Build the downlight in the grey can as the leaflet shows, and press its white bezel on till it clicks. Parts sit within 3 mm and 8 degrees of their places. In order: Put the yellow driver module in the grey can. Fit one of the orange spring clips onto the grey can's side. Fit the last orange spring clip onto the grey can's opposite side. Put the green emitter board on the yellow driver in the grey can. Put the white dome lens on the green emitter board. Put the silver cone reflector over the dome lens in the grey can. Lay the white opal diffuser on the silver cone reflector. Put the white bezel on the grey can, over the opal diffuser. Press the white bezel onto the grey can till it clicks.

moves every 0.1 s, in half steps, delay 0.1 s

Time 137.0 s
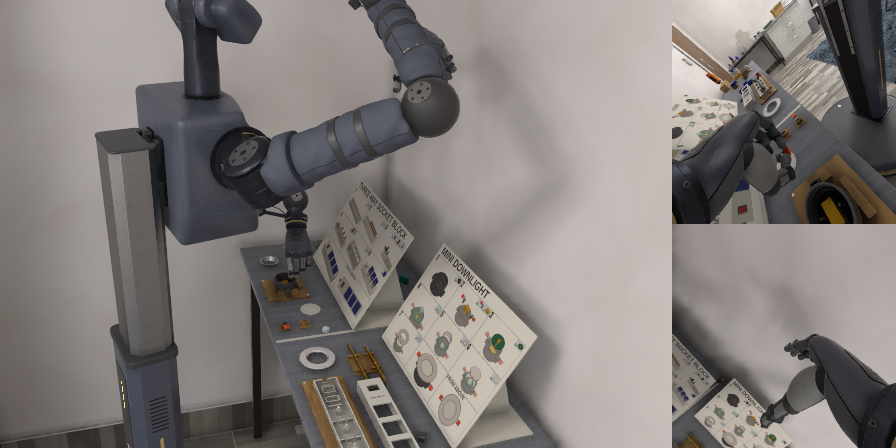C525 R546579594513599509582484555096t515488623i521606624m504606625r487607622l472604602e539570506 L476731648499599485501515599004t518467607i518443609m507455563r490457556l478458551e414652693

L486500538499568502500
L486500538499568502500e559496495
L486502538499568502500e558494493
L486504538501568503500e555496491
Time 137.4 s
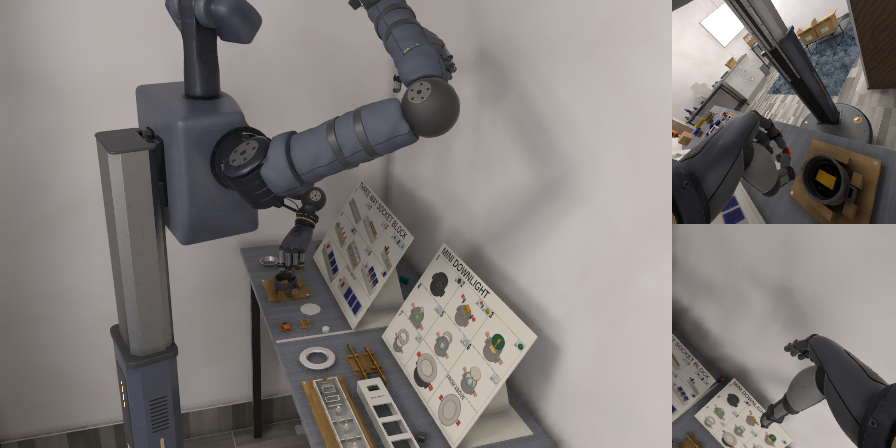C525 R546579594513599509582484555096t515488623i521606624m504606625r487607622l472604602e539570506 L473731654493599486543516589003t517467607i518443609m507455563r490457556l478458551e423652692

L486504538501568503500e549496490
L486504538501568503500e543496491
L486504535501566503500e539494491
L488506530501558503500
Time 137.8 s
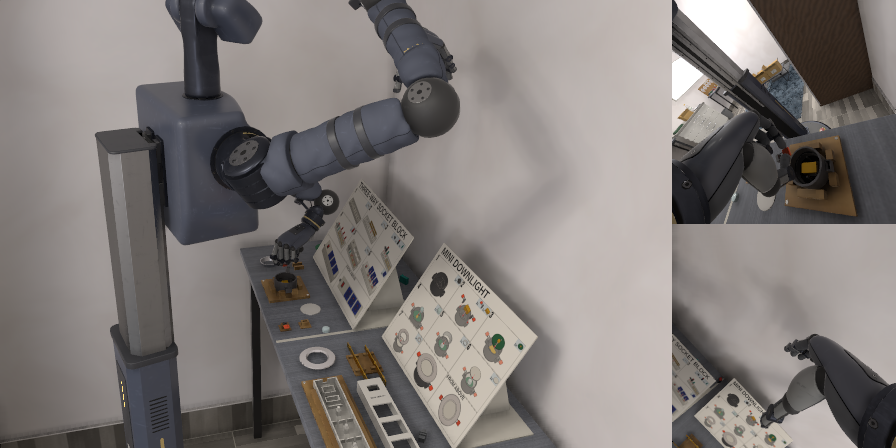C525 R546580594513599509582484555096t515488623i521606624m504606625r487607622l472604602e539570506 L470732664485598491583518553003t517467607i518443609m507455563r490457556l478458551e435651690

L491508525501546503500
L492512514502528501500
L497512505
L499508502
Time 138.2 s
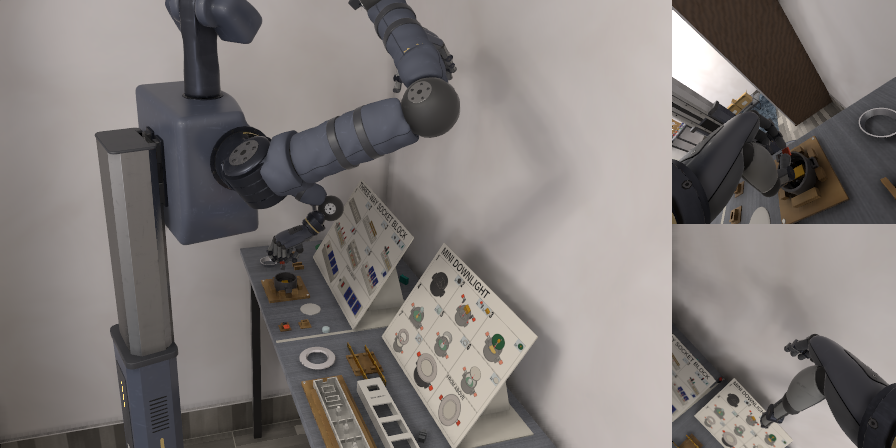C525 R546579594513599509582484555096t515488623i521606624m504606625r487607622l472604602e539570506 L468734668482598496594519527003t517467607i518443609m507455563r490457556l478458551e438651689

L499504502500500500500
hold
hold
hold
